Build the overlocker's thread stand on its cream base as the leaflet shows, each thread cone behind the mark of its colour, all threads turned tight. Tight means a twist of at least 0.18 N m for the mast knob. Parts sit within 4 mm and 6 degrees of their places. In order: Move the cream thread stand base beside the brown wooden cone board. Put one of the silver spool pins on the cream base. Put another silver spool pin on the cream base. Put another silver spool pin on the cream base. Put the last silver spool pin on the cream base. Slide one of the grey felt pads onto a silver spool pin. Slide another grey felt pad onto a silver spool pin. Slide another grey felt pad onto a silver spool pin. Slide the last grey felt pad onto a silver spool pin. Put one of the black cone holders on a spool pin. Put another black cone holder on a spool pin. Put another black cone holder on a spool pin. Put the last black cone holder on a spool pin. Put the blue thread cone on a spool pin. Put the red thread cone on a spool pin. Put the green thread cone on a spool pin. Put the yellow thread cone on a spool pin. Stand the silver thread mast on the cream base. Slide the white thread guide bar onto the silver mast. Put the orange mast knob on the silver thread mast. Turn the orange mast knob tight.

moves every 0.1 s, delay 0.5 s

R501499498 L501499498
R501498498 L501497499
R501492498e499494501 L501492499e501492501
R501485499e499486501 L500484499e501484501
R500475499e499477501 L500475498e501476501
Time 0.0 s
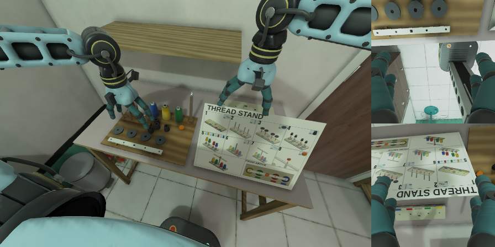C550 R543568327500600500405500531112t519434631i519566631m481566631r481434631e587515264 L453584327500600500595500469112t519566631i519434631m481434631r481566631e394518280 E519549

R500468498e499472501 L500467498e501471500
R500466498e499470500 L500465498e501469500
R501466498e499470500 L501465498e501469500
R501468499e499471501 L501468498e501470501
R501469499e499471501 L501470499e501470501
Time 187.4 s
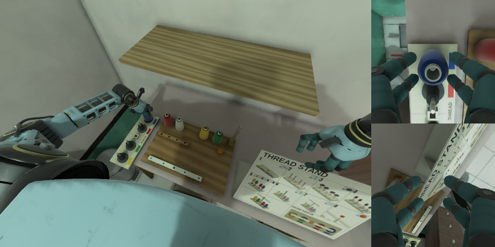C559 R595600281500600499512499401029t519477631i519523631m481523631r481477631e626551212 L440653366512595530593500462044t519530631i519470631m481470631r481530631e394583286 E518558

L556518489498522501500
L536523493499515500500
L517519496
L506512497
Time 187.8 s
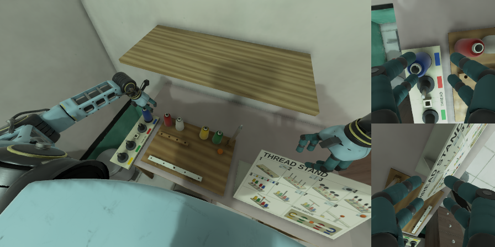C558 R595600282500600499512499401029t519477631i519523631m481523631r481477631e626551213 L454641364517595525584500446046t518531631i519469631m481469631r481530631e399584291 E518558

L501505498500501500500
hold
hold
hold
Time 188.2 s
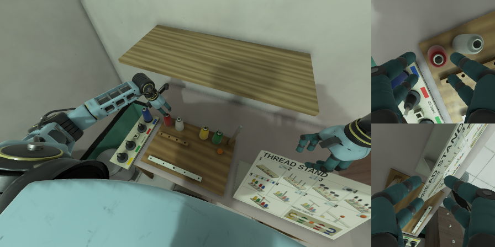C559 R595600281500600499512499401029t519477631i519523631m481523631r481477631e626551212 L471646360520596519569500428046t518531631i519469631m481469631r481531631e407589295 E518558

L500510499
L500521499
L500532499e509513496
L499536499e511514495
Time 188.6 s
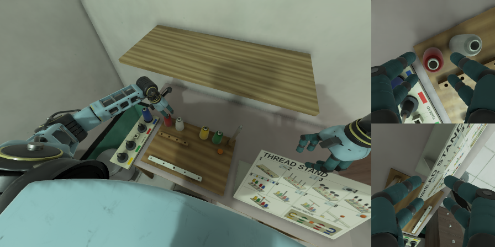C559 R595600281500600499512499401029t519477631i519523631m481523631r481477631e626551212 L472648360521596518568500427046t518531631i519469631m481469631r481531631e408590295 E518558

L499534499
L499528499
L499518498
hold
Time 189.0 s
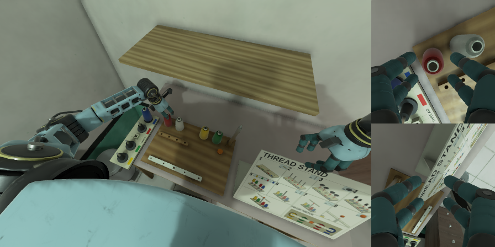C558 R595600281500600499512499401029t519477631i519523631m481523631r481477631e626551212 L472653360521596518568499427046t518531631i519469632m481469631r481531631e409591294 E518558

L499503499
Lt500494500i500506500m500505500r500495500
hold
Lt500494500i500506500m500505500r500495500
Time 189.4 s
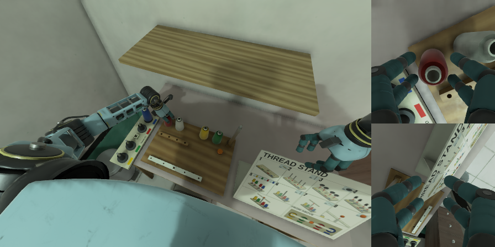C559 R595600281500600499512499401029t519477631i519523631m481523631r481477631e626551212 L472663360521596518568499427046t518531631i519469632m481469631r481531631e411595293 E518558

Lt500494500i500506500m500506500r500495500
Lt500494500i500506500m500506500r500495500
Lt500494500i500506500m500506500r500495500
Lt500494500i500506500m500501500r500499500
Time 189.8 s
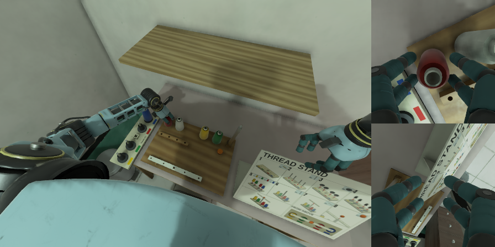C559 R595600281500600499512499401029t519477631i519523631m481523631r481477631e626551212 L472664360521596518568500427039t518527632i519472632m481472631r481528631e412595293 E518558

Lt500498499i500503499m500503499r500497499
Lt500494498i500509497m500510497r500491497
Lt500491496i500514494m500516494r500485495
Lt500492497i500512496m500514496r500487496
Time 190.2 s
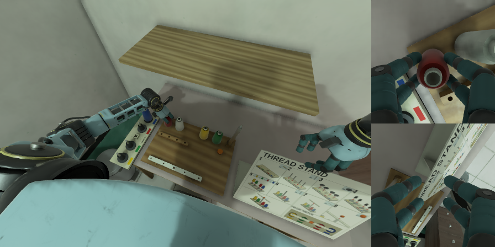C559 R595600281500600499512499401029t519477631i519523631m481523631r481477631e626551212 L472664360521596518568500427026t518521632i519478632m481477632r481524632e412595293 E518558

hold
hold
L496489495500498500500t500492497i500512496m500513496
L491478488500496500500m500514496r500487496
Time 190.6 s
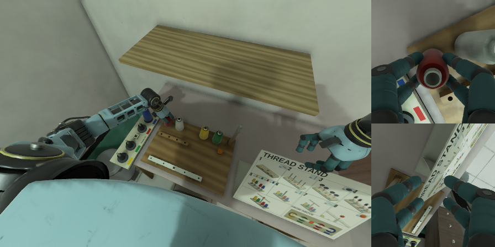C559 R595600281500600499512499401029t519477631i519523631m481523631r481477631e626551212 L472664360521596518568500427023t518519631i519480631m481478631r481522631e412595293 E518558

L480468475500490500500
L469464462500485500500t500491497i500513495m500515495r500486496
L456460458500480500500t500490497i500515495m500517494r500484495
L447458460500478500500i500516494
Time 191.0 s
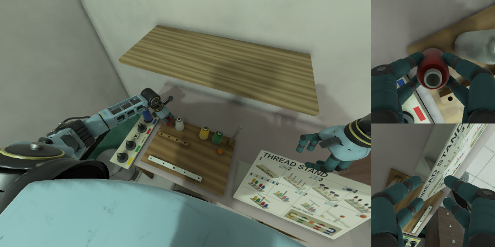C559 R595600281500600499512499401029t519477631i519523631m481523631r481477631e626551212 L472663360520596518568500427022t519519631i519481631m481478631r481522631e411595293 E518558

L440457472499477500500
L437458485499477500500
L436463500499478500500
L440472510499479500500
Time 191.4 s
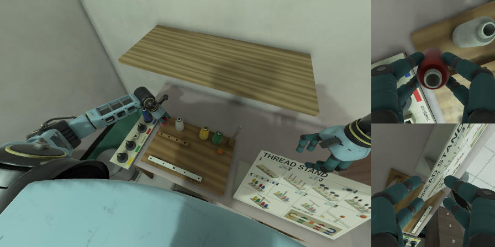C559 R595600281500600499512499401029t519477631i519523631m481523631r481477631e626551212 L464653351518596522577500436021t519519630i519481631m481479631r481521631e399588287 E518558

L454489512499484500500
L470505509
L484511503500495501500
hold
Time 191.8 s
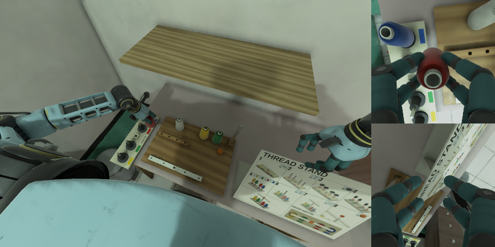C558 R595600282500600499512499401029t519477631i519523631m481523631r481477631e626551213 L446641345513596525590499457021t519518630i519481631m481479631r481521631e385568281 E518558

hold
hold
L500500499
hold
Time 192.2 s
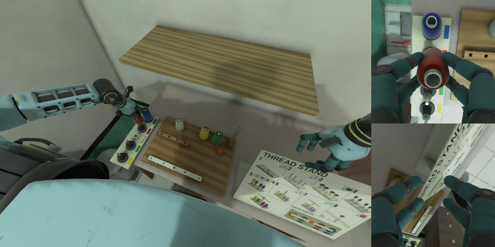C558 R595600282500600499512499401029t519477631i519523631m481523631r481477631e626551212 L434640349509596526595499469021t519518630i519481631m481479631r481521631e383558280 E518558

hold
L500500500498500500500
L500500500496500501500
L500502500
L500503500497500501500
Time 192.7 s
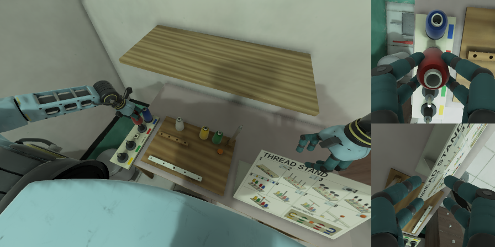C558 R595600282500600499512499401029t519477631i519523631m481523631r481477631e626551212 L433641349508596526595500470021t519518630i519481631m481479631r481521631e383559280 E518558

L500505499
L500505499
hold
hold
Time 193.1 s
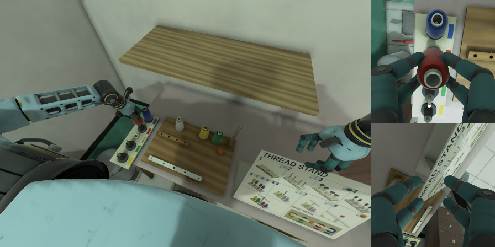C558 R595600282500600499512499401029t519477631i519523631m481523631r481477631e626551212 L433641349508597524595499470021t519518630i519481631m481479631r481521631e383561280 E518558

L500500499
Lt499490497i501515495m501517494r501484495
Li501515495m501517494r501484495
Li501515495m501517494r501484495
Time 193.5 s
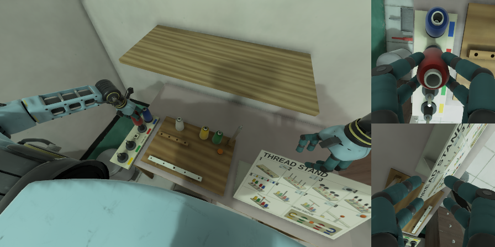C559 R595600282500600499512499401029t519477631i519523631m481523631r481477631e626551212 L433643349507597522595500470021t519518630i519481631m481479631r481521631e384564280 E518558

L500501499i501515495m501517494r501484495
L500509498i501515495m501517494r501484495
L500520498i501515495m501517494r501484495
L500531498i501515495m501517494r501484495
L500537498i501515495m501517494r501484495
L500535498i501515495m501517494r501484495
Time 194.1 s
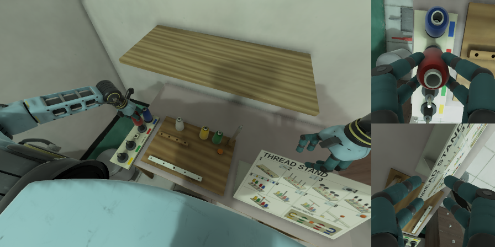C558 R595600282500600499512499401029t519477631i519523631m481523631r481477631e626551212 L433643349507597522595500470021t519518631i519481631m481479631r481521631e384564280 E518558

L500529498t499493498i501512496m501513496r501488496
L500518498t500497499i500504499m500505499r500496499
L500509498t500501500i500499500m500499500r500501500
Lt500503500i500497500m500497500r500503500
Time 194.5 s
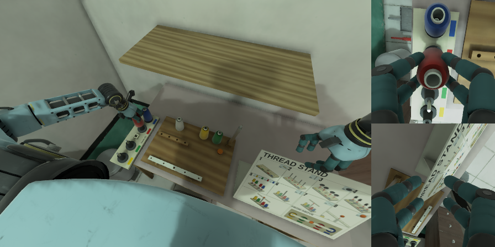C558 R595600282500600499512499401029t519477631i519523631m481523631r481477631e626551212 L433649349507597522595499470021t519518631i519481631m481479631r481521631e385570280 E518558

Lt500505500i500495500m500495500r500505500
Lt500510500i500491500m500492500r500508500
Li500491500m500492500r500508500
Lt500505500i500495500m500497500r500503500
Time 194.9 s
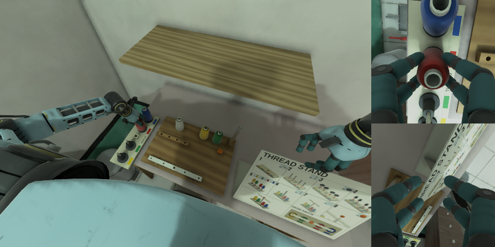C559 R595600282500600499512499401029t519477631i519523631m481523631r481477631e626551212 L433658349507597522595499470023t519519631i519480631m481478631r481522631e387575280 E518558

hold
hold
L500485499
L501470499t500504500i500497500m500497500r500504500
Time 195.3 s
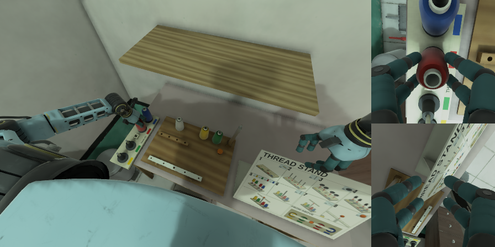C558 R595600282500600499512499401029t519477631i519523631m481523631r481477631e626551212 L433658349507597522595500470036t519527631i519474631m481472631r481528631e387575280 E518558

L511453497501504499500
L525447495501508499500t500503500i500497500r500503500
L545457491502516498500
L562473489504521497500
L575488487505526496500
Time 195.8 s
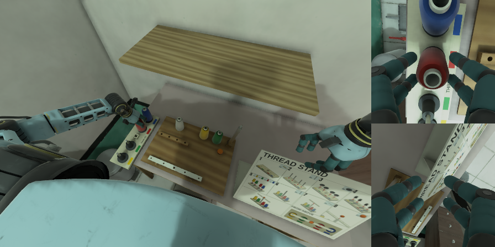C558 R595600282500600499512499401029t519477631i519523631m481523631r481477631e626551212 L433657349507597522595500470043t519530631i519470631m481470631r481529631e386573280 E518558

L581497486505528496500
L583501486505528496500
L583502486505529496500
L583502486506529495500e543543517
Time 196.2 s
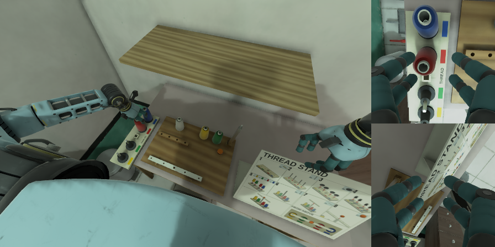C558 R595600282500600499512499401029t519477631i519523631m481523631r481477631e626551212 L439644348510597523593499464049t519533631i519468631m481468631r481532631e385568281 E518558

L583502485505529495500
L583502485504528494500
L583503486503528494500
L583503486503528493500
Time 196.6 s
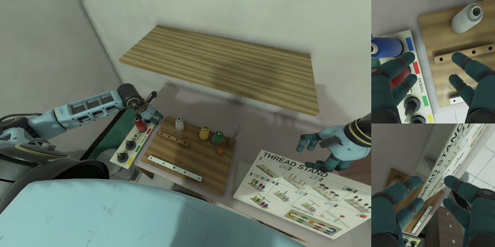C558 R595600282500600499512499401029t519477631i519523631m481523631r481477631e626551212 L466642344520595523578499437049t519533631i519467631m481468631r481532631e395584286 E518558

L583503486503529493500
L583502486503529493500
L583502486502529493500e563510516
L581503486502528493500e564506513
